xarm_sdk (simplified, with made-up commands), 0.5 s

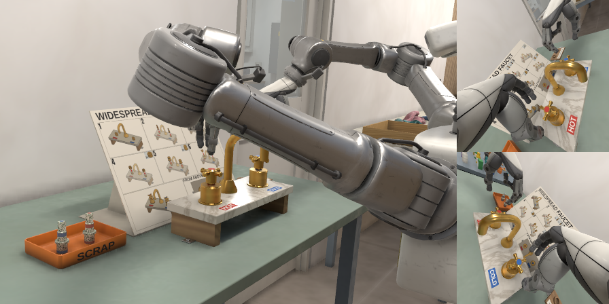R 553 -118 213, 0 0 -100, 79 62 0, 58, tips 13 14 134, 26 88 135, 7 89 135, -11 44 71. L 551 129 213, 0 0 -100, -79 62 0, 59, tips 12 -13 134, 26 -89 135, 7 -89 135, -11 -43 71. Base. Camera -112 996 428, 56 -80 -21, -81 -58 5
right.set_servo_cartesian([552.5, -118.1, 212.9, 179.9, 0.0, 128.2])
right.set_gripper_position(479)
right.move_thumb(12.5, 13.7, 134.2)
right.move_index(25.7, 88.0, 135.1)
right.move_middle(6.8, 88.6, 134.9)
right.move_ring(-10.6, 43.6, 71.0)
left.set_servo_cartesian([550.5, 129.1, 213.2, -179.9, 0.0, -128.1])
left.set_gripper_position(488)
left.move_thumb(12.4, -12.8, 133.7)
left.move_index(25.7, -88.5, 135.3)
left.move_middle(7.3, -88.6, 135.4)
left.move_ring(-10.7, -43.4, 71.4)
base.move(0.0, 0.0, 0.0)

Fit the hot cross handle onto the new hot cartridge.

right.set_servo_cartesian([517.5, -197.9, 261.2, 180.0, 0.1, 111.9])
right.set_gripper_position(481)
right.move_thumb(12.2, 14.1, 134.2)
right.move_index(25.7, 87.7, 135.1)
right.move_middle(6.7, 88.8, 134.9)
right.move_ring(-10.6, 43.6, 70.5)
left.set_servo_cartesian([515.9, 208.3, 261.3, -180.1, -0.1, -111.5])
left.set_gripper_position(491)
left.move_thumb(12.1, -12.7, 133.7)
left.move_index(25.7, -88.0, 135.3)
left.move_middle(7.2, -88.1, 135.4)
left.move_ring(-10.8, -43.6, 71.4)
base.move(-0.1, -0.1, 0.0)
